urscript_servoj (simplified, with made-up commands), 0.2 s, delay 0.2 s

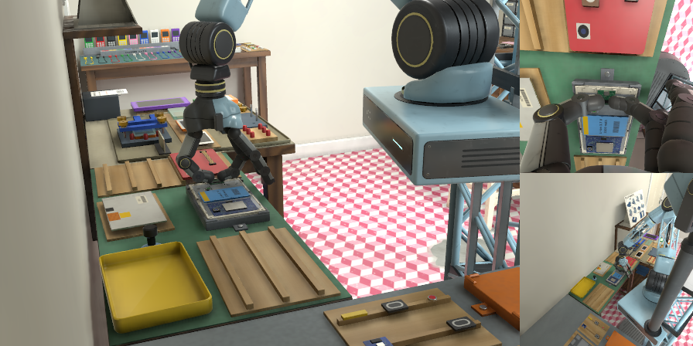R joints 66 44 58 137 -71 39 -145, 475 -120 31, 0 0 -100, -97 -24 0, 5, tips 0 -15 158, 30 105 170, 0 13 161, -30 105 172. Torso joints 477. Base. Camera 428 1025 442, -4 -94 -33, -100 5 -4
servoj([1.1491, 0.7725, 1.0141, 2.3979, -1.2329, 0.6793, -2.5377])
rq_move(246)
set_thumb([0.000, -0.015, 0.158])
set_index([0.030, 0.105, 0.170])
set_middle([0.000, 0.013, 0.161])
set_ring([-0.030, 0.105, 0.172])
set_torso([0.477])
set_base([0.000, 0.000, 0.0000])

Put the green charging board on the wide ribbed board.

servoj([1.1652, 0.7601, 1.0363, 2.3972, -1.2032, 0.6883, -2.5617])
rq_move(255)
set_thumb([0.000, 0.006, 0.143])
set_index([0.030, 0.096, 0.176])
set_middle([0.000, -0.019, 0.135])
set_ring([-0.030, 0.099, 0.175])
